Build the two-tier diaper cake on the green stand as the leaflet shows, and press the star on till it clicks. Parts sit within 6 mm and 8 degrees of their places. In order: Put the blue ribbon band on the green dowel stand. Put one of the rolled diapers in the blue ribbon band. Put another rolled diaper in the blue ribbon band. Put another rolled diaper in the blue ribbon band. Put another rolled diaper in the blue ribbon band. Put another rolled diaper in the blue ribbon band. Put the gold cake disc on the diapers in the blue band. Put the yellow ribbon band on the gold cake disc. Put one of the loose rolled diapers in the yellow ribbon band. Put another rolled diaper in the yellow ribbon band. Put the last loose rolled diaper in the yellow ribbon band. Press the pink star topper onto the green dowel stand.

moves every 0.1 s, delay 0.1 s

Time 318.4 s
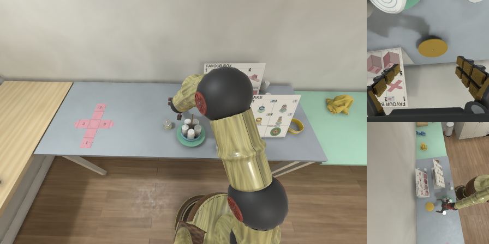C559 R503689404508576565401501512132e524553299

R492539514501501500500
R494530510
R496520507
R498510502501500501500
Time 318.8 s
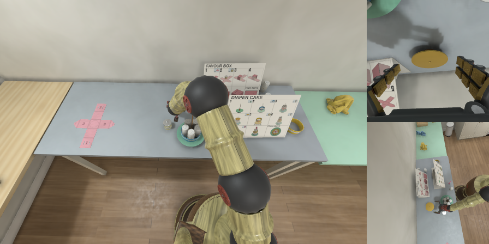C559 R499706410510576564401501514132e518567309

hold
hold
hold
R501509506
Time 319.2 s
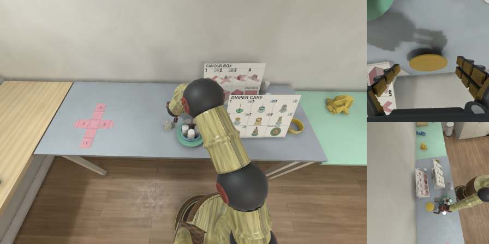C559 R498709412509575565401500515132e518570311

R503519514
R504524519
R504518521
R504510518
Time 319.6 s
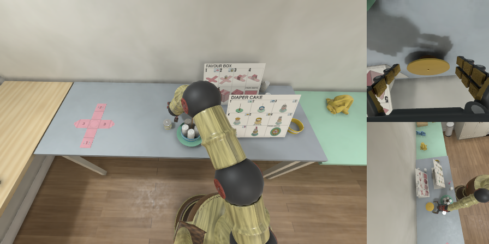C559 R499715416510576565401500515132e517577316

R504503514
R503499509
R502498504
R501498501
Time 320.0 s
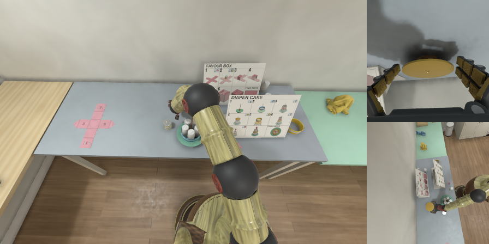C559 R500720423509576565401500515132e518582319

hold
hold
hold
R501498498500500500460
R501498498500500500460
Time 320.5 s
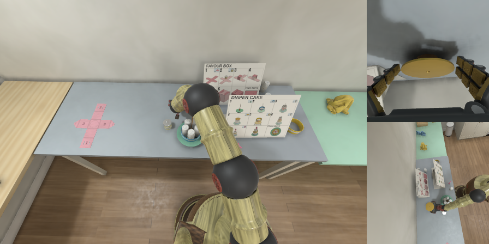C559 R500720424509575565401500515132e518583319

R501498498500500500460
hold
R501498498500500500460
R501498498500500500490
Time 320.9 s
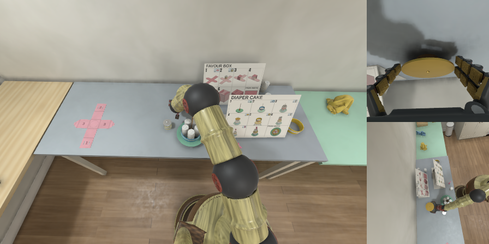C559 R500720424509576565401500515127e518583319

R501498498500500500490
R501499498501500500490
hold
R501499498500500500500
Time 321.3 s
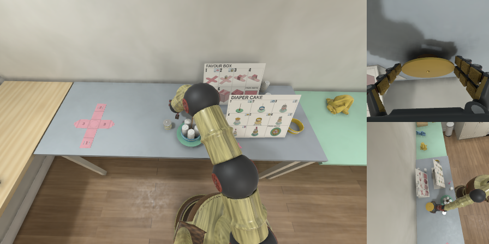C559 R500720424509575565401500515126e518583319

hold
hold
hold
hold
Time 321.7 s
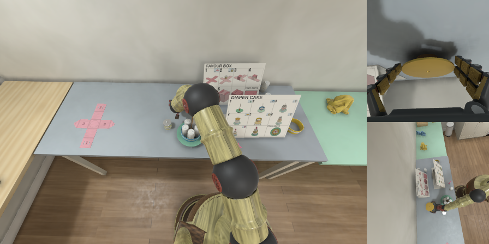C559 R500719424509575565401500515126e518583319

R501488498
R502475496
R503460489
R505453479
R507452471
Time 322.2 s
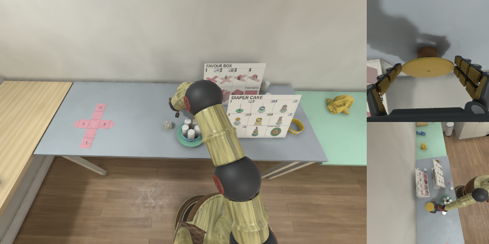C559 R500711422509575565401500514125e519575315

R508455467
R509458465
R509458464
R509458463
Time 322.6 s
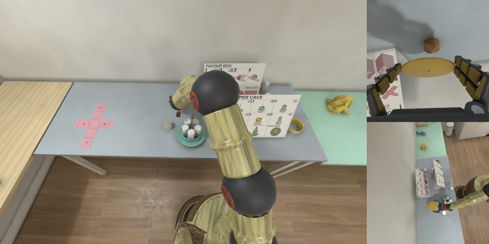C559 R503693411509575565401499514125e523558304

R509458462
R510459462
R510459462
R510460462
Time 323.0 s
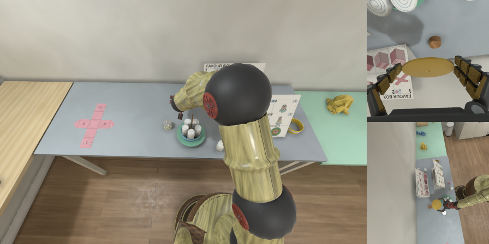C559 R506678398509575565401499514125e528543288

R509461461499500499500
R510464458
R511468455
R511475452
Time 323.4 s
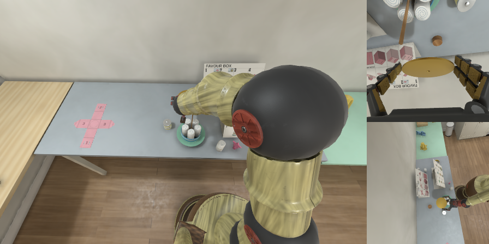C559 R510660381509575565401500513125e535530270

R510482452
R509494457499501500500
R508506466
R505515480
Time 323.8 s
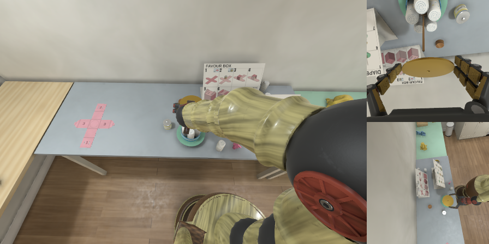C559 R513653365509575566401500513125e542524254

R502518491
R501512497
hold
hold
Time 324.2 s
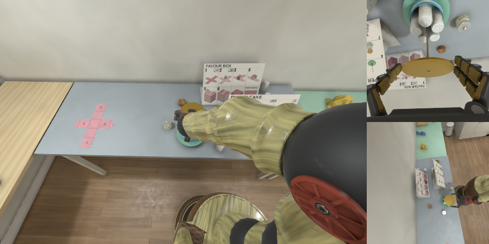C559 R515659358510576564401500514125e541525255

hold
hold
hold
hold
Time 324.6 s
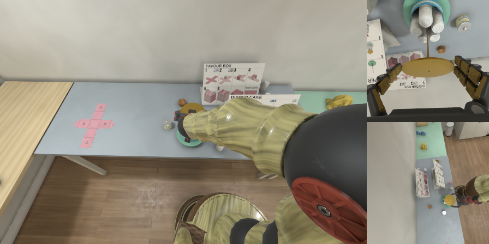C559 R515659357509576565401500514125e541525255

hold
R501498499
hold
hold
R500499499501500500500
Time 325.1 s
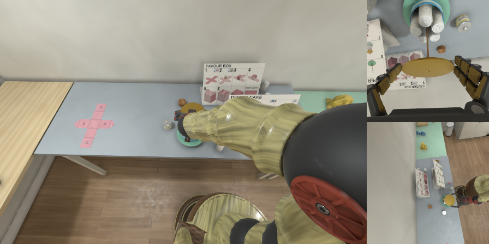C559 R515659358509576565401500514125e541525255

R500502499
R501504499
R501504499500500501500
R501504499
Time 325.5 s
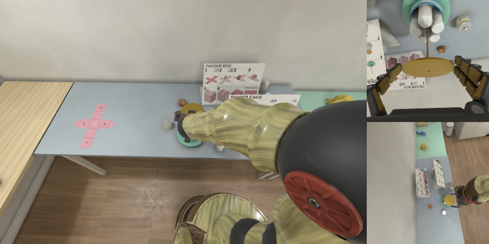C559 R515661358510575565401500514125e540525256

R501504499
R501504499
R501504499
R501504498
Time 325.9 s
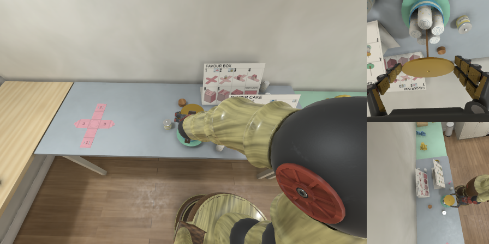C559 R515663358509576565401499514125e540526257

R500504498
R501497499
hold
R501495499
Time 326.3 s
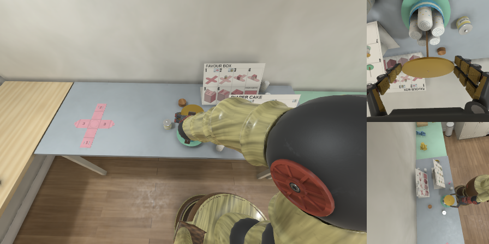C559 R515664358509576565401499514125e539527258

hold
hold
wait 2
R501501499
R501503499
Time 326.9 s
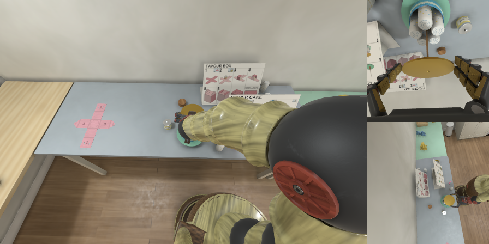C559 R515664358509575565401499514125e539527258

R501504499
R501505500
R500503499
R501502499
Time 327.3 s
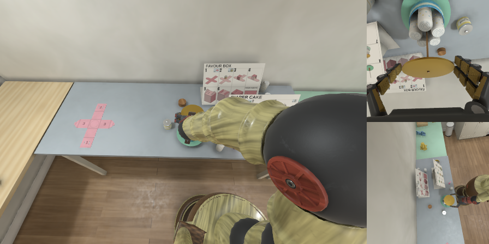C559 R515665358509576565401499514125e539527259

hold
hold
hold
R500505499
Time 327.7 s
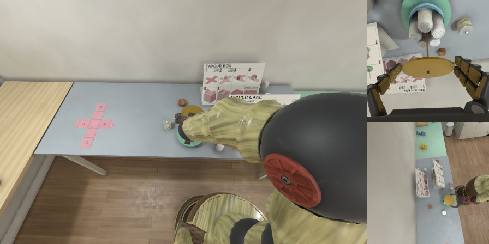C559 R515666358509576565401499514125e538528260

R500512499
R500520499
R500524499
R500527499
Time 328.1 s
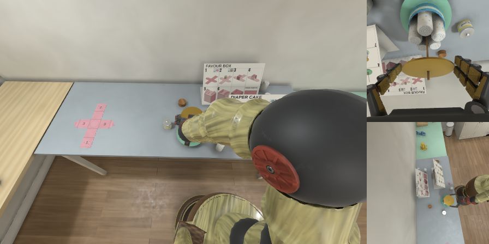C559 R515671358509576565401500515125e536530264

R500528500
R500527500
R501527500
R500525500501499501500
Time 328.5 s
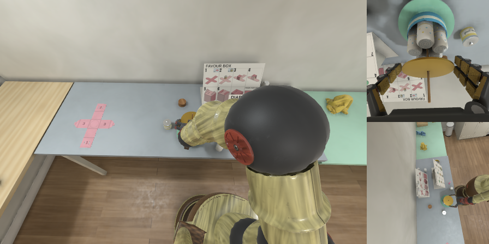C559 R515683358510575565401500515125e531537272

R500522500
R500517500
R500512500
R500506500
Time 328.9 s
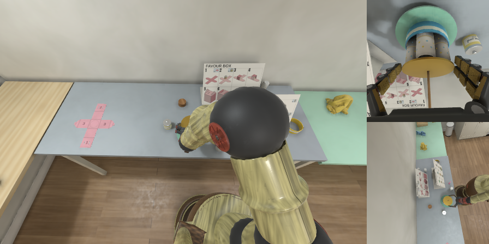C559 R515693358509575566401499514125e528544278

hold
hold
R501498499
hold
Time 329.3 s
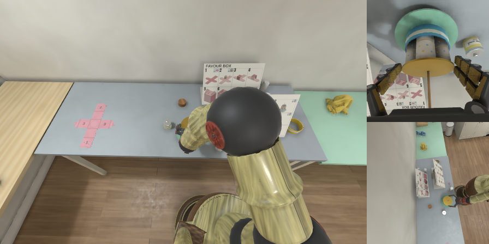C559 R515695358509575566401499514125e528545279

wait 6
R501498498500500500515
hold
hold
hold
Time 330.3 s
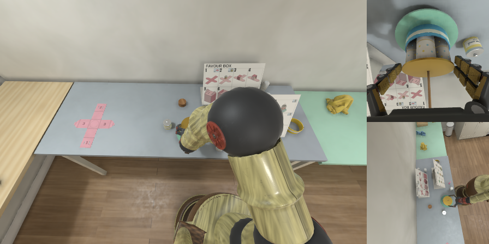C559 R515695358509575565401499514125e528545278

hold
hold
hold
hold
R499490492
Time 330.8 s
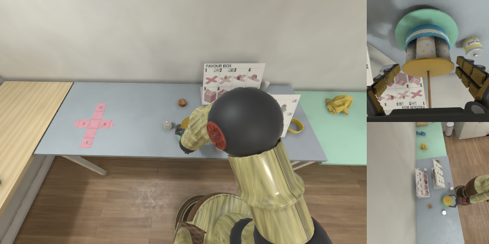C559 R515695357509575565401499514132e528545278

R498481485
R501474478500502500500
R507475474500505500460
R517478473499510500460
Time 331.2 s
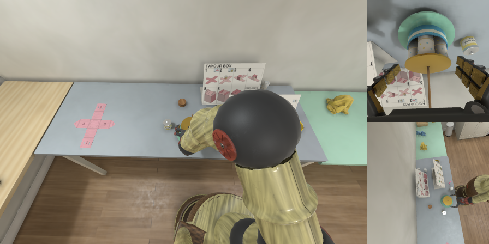C559 R515689352509575565401499515132e530540272

R527483473498515500460
R532486474498516500500
R532488475499516500500
R527490479499512499500
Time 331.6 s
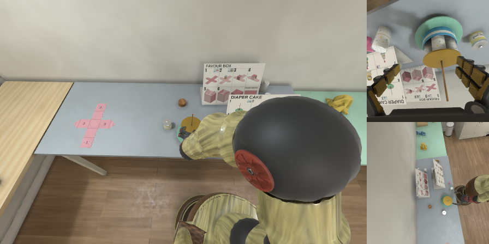C559 R524681342519576562405498532131e534533263

R519492485499508499460
R511495491500504499460
R504498496500502499460
R501499498500501499460
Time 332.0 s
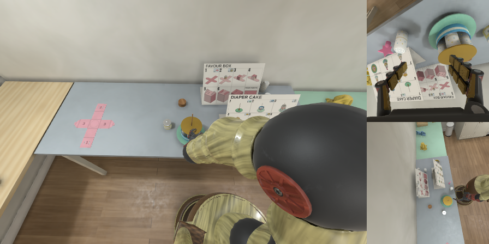C559 R532678337527576559410499543100e537530259

R501499499500500500460
R501499499500500500460
R502498499500500500460
R501498499500500500460
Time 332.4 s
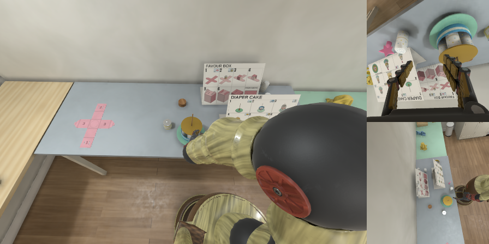C559 R532679336528576558410499543074e537530259

R501499498500500500465
R500499498
hold
hold
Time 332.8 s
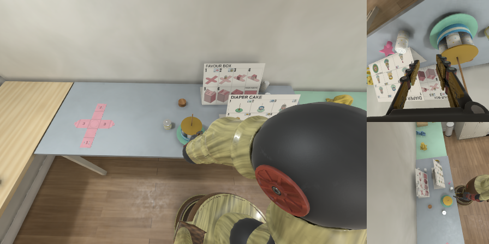C559 R532679336528576558410500543043e536530259

hold
B501498500
B504492500
B507485500
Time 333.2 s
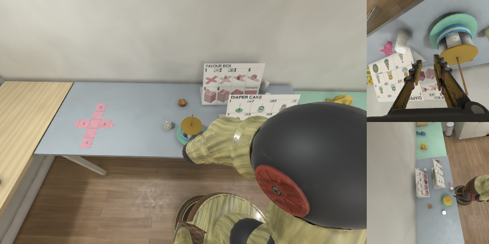C559 R532679336528576558410500543030e537530259

B511478500
B515471500
B518464500
B521458500
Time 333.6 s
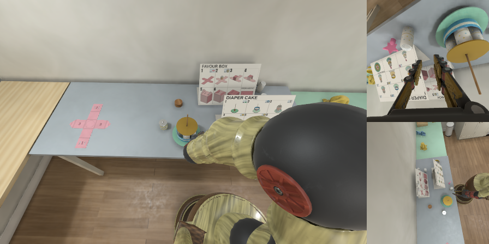C559 R533678336528576558410500544030e538530259

B524452500
B526447499
B528443499
B530440500
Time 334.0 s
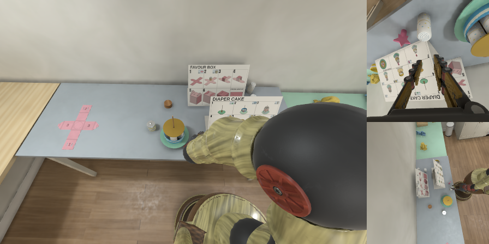C559 R533679336528576558410500544030e537530259

B532437500
B533434500
B533433499
B533433499
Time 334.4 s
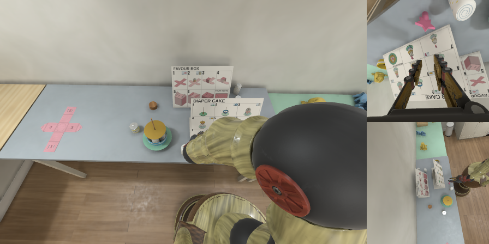C559 R533679336528576558410500544030e537530259

B534433500
B533434500
B532437500
B530440499
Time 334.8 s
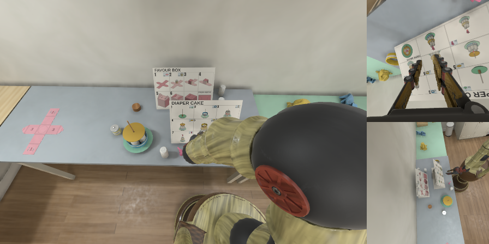C559 R532679336528576558410500543030e536530259

B528443500
B526447500
B524453500
B521458499
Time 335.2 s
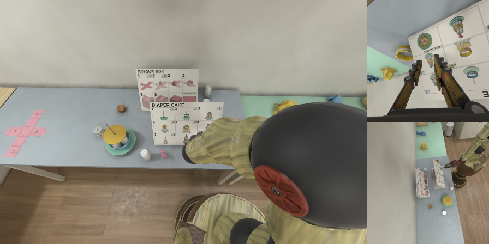C559 R532679336528576558410500543030e535530259

B517464500
B514471500
B511478500
B508485500
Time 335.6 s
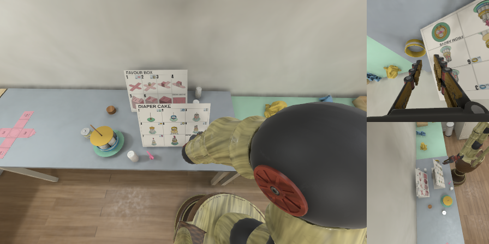C559 R531679336528577558410499543030e535530259

hold
hold
hold
hold
